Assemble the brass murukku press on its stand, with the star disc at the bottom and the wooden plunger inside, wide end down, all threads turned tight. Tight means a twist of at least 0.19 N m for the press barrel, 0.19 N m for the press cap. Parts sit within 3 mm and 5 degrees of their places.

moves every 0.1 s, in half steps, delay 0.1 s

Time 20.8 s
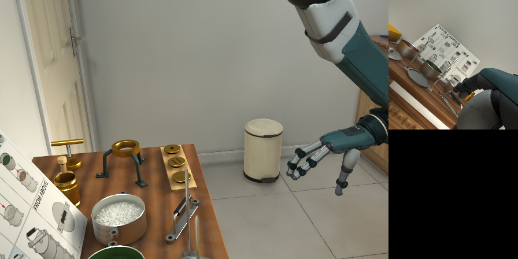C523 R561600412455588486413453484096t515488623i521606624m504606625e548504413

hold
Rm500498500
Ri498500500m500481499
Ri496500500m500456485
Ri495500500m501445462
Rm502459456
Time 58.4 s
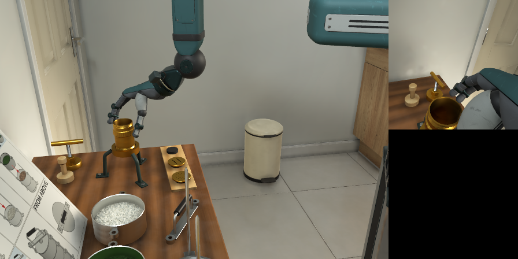C523 R453592472472593476418490557078t515500625i524593626m506593625e507460468

R483492494562416448500
R483496492557410451500
R486500487551406452500
R490502485545402455500
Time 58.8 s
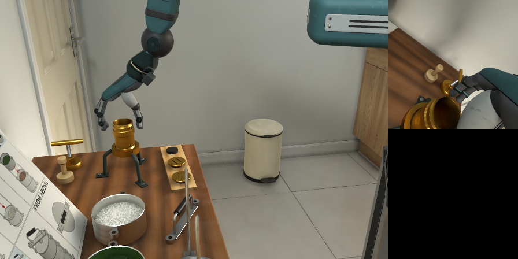C523 R452591471511598514401511496078t515500625i524592626m506593625e508455464

R494506485539400457500
R498508484533396458500
R504510483529394458500
R508510485521394459500
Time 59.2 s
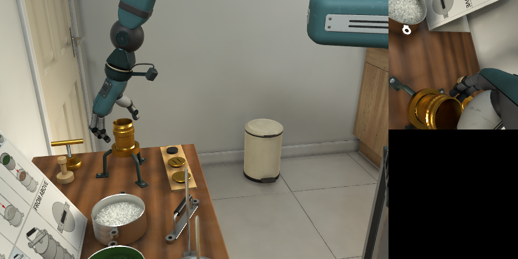C523 R451592470515586549435546439078t515500625i524592626m506593625e506458459

R513510488516396462500t500506500i499497500m500497500
R513510492510402465500t500504500i500496500m500495500
R512508497505424473500t500504500i500496500m500495500
R508506499500450484500t500504500i500496500m500495500
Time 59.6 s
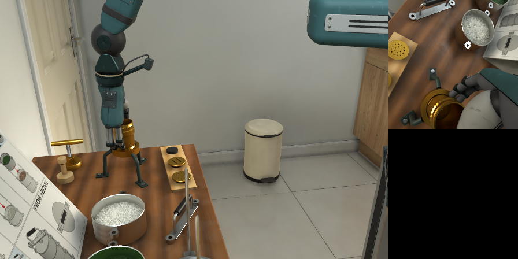C523 R453594468497580560498560420070t515504625i524589626m506589625e504464456

R504504500499476492500i500496500m500495500
R502504500t500500499i500495500m500495500
Rt500499500i500495500m500499500
R500502500500504500500t500504500i500499500m500498500
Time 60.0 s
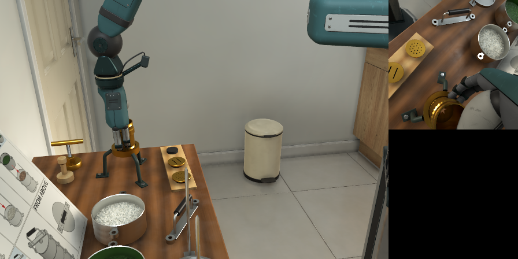C523 R453595468493580560508560421066t515504624i524584626m506585625e504465456

R498500500500524500500t500515500i500496500m500495499
R494500501500550500500t501524498i499492499m500490498
R490500503500584500500t502526498i499490500m500488498
R488502503500608500500t502526497i499488499m500485497
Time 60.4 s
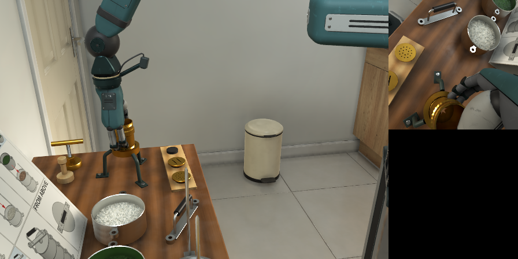C523 R453595468514580559482560422062t515508624i524583625m506585625e503467457

R489502505500620500500
R489502509500622500500
R491502511500624500500t503525497
R493502513500624500500
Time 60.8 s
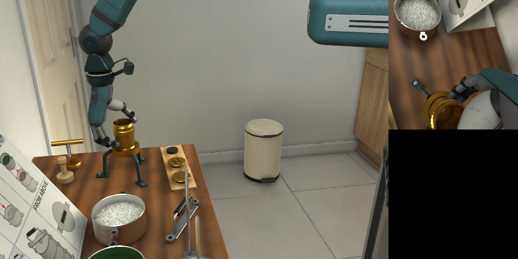C523 R453595469553580527429560464061t514508624i524583625m507585625e503471461

R498502514500624500500
R500502514500622498500
R504502514500622498500
R505502511500624498500
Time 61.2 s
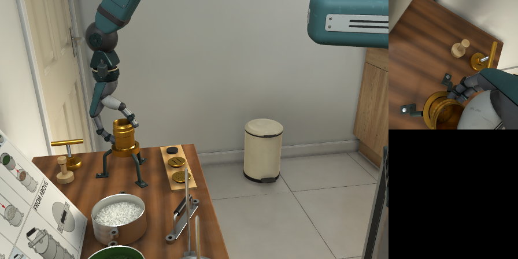C523 R453595469555580477426559531061t515508624i524583625m507585625e504469466

R509502511500624498500
R511502509500622498500
R513502507500624498500
R514502502498624496500
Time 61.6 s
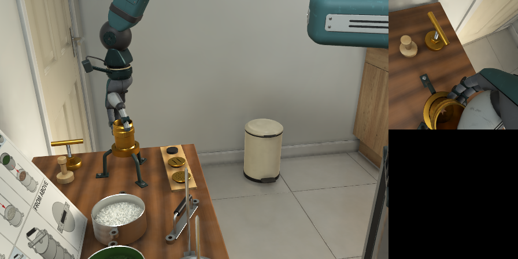C523 R453595470516580443477560577061t515508624i524583625m507585625e506464468

R514502500498624496500
R514502496498622498500
R513502494500622498500
R511502493500620498500
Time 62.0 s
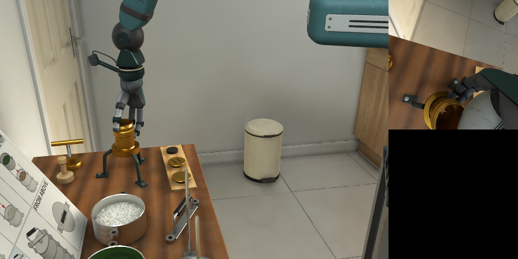C523 R454595470466580450544560566061t515508624i524583625m507585625e507460466

R507502491500598498500
R505502493500572500500t502519499i499492500m499489499
R504500496500540500500t501506500i499497500m500496500
R502498498500510502500t500499500i500501500m500501500
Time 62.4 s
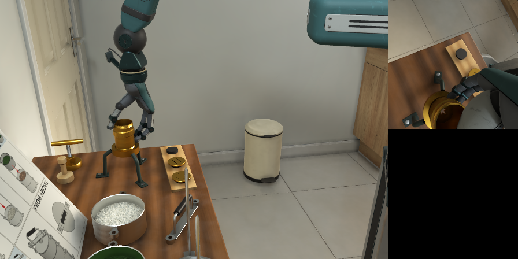C523 R454595469446580475573560533062t516507624i524583626m506585625e506459463

R498494502500478502500t500497500i500503500m500504500
R497492506500450502500t500495500i500505500m500506500
R495494507500416500500t499493500i500509500m500507500
R491498507500390500500t499496500
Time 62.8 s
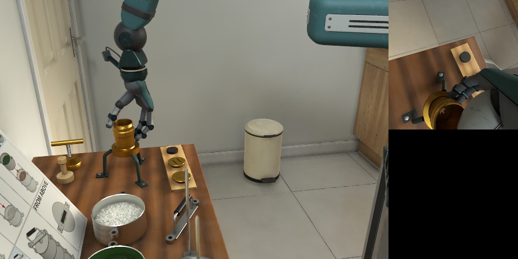C523 R454594470461580454552560561076t515501624i524591626m507591625e507459465

R489500507500380500500i499504500
R487500506500378500500t500501500i499500500
R486500502500376500500
R488500499500376502500
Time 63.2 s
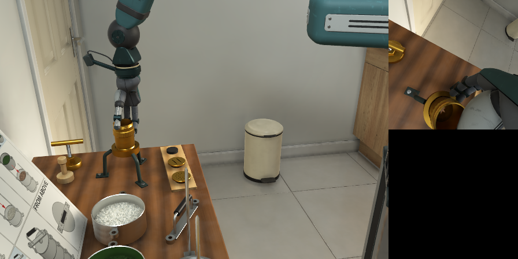C523 R453594470504580440496560580078t515500624i524593626m507593625e506463468

R487500495500376502500
R491500493500376500500
R491500491500378500500
R493500489500378500500
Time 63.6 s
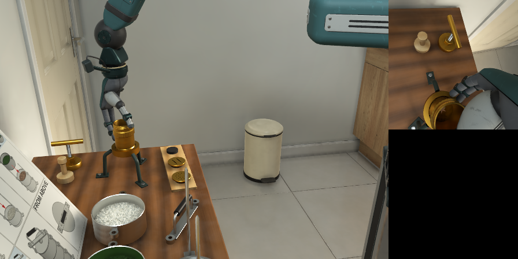C523 R453594470549580465435560547077t515501624i524593626m507593625e505468467

R496500486500378500500
R498500486500376500500
R503500488500376500500
R505498489500378500500
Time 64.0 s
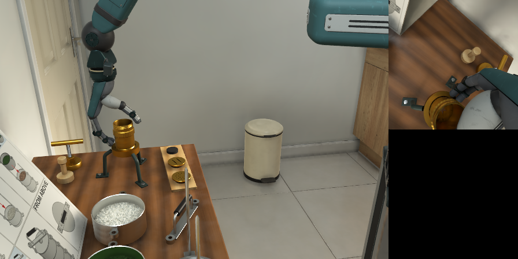C523 R453594469558580515423560480077t515501624i524593626m507593625e503470462

R507498489500378500500
R509500491500378500500t500501500i500501500
R511502493500376500500t500507501i500498500m500497500
R511502495500380500500t500505500i500496500m500495500
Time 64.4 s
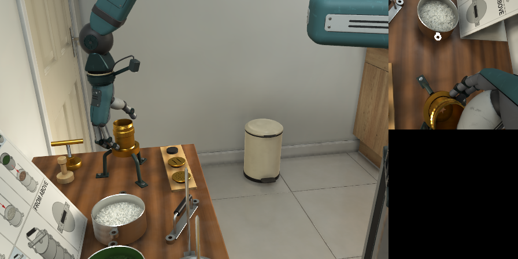C523 R453594468519580557474560424073t515504625i524592626m507591625e503468458

R510502499500402500500t500504500m500495500
R508504501500428500500t500503500i500496500m500495500
R504504502500462498500t500504500i500496500m500495500
Rt500499500i500496500m500495500
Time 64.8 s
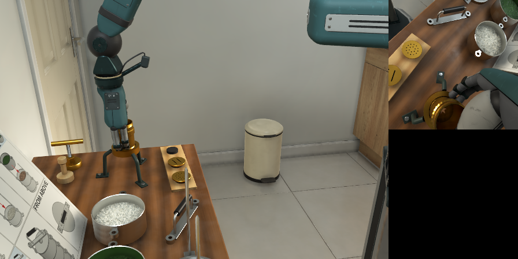C523 R453595468494580560508560421066t516506625i524587626m506586625e504465456

R500500500500498500500i500496500m500499500
Ri500496500m500501500
Rt499501500i500501500m500499500
Rt500511500i500496500m500495499
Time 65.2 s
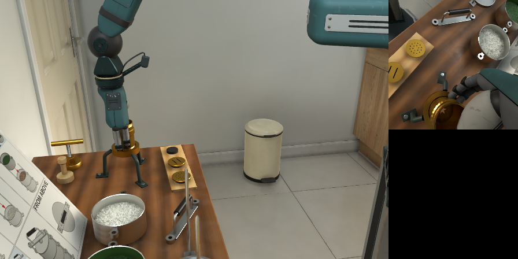C523 R453595468493580560509560421066t515505625i524586626m506586625e504465456

R500500500t500520499i499491500m500490499
R498500500500514500500t501524498i499488499m500487498
R496502500500536500500
R492502501500566500500t502524497i499488499m500485497
R490502503500598500500
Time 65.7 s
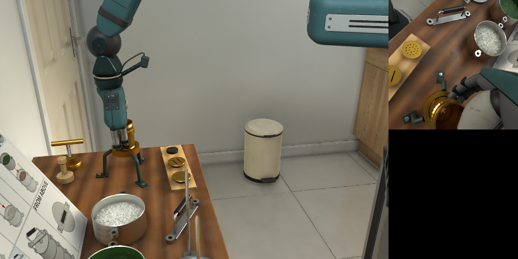C523 R453595468503580560495560420062t515508625i524584625m507585625e504467457

R489502505500616500500
R489502507500622500500
R491502509500624500500
R493502513500624500500
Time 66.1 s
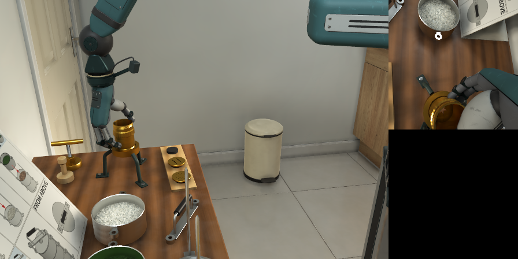C523 R453595469546580539439560449062t515508624i524583625m507585625e503471460

R495502513500624500500
R499502512500622500500
R502502514500622498500
R506502513500624498500
